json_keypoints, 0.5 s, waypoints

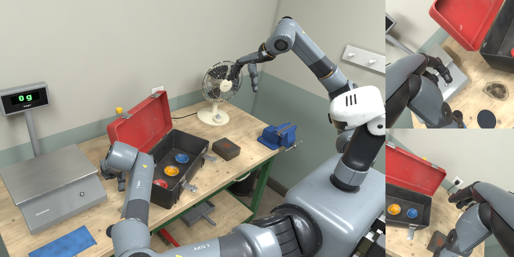R 541 -196 525, 0 0 -100, 100 0 0, 96, tips 17 -13 122, 29 106 124, 6 107 125, -18 107 121. L 604 308 251, 0 0 -100, -98 18 0, 33, tips 17 -12 117, 27 -78 115, 6 -44 74, -13 -40 65. Camera -61 657 967, 59 -60 -55, -66 -74 10
{"right": {"points": [540.7, -195.7, 645.4, 482.7, -195.6, 525.4, 598.7, -195.6, 525.4], "thumb": [16.8, -12.7, 121.9], "index": [29.1, 105.9, 123.5], "middle": [5.6, 107.0, 124.6], "ring": [-18.0, 106.8, 121.1]}, "left": {"points": [603.9, 308.5, 370.8, 577.8, 312.9, 250.8, 629.7, 303.7, 250.7], "thumb": [17.1, -12.1, 116.9], "index": [26.7, -78.4, 115.3], "middle": [5.6, -44.2, 74.0], "ring": [-13.1, -40.1, 65.4]}}

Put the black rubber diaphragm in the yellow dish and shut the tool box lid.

{"right": {"points": [540.4, -195.9, 645.5, 482.5, -195.8, 525.5, 598.5, -195.7, 525.5]}, "left": {"points": [614.5, 328.2, 203.3, 587.2, 335.4, 83.2, 642.8, 320.5, 83.5], "thumb": [17.2, -9.2, 114.1], "index": [26.8, -83.0, 115.5], "middle": [5.6, -44.1, 75.5], "ring": [-13.1, -39.9, 67.2]}}
